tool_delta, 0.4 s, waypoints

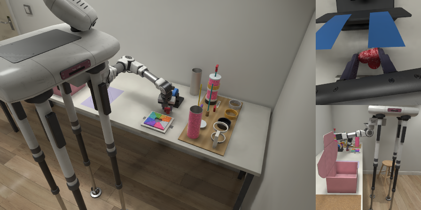R 70 973 1223, 8 95 30, 96 1 -28, 45. Base. Camera 1003, 0 61 79, 100 0 0

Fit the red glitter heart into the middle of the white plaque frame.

R501499472498496518491 B500500500
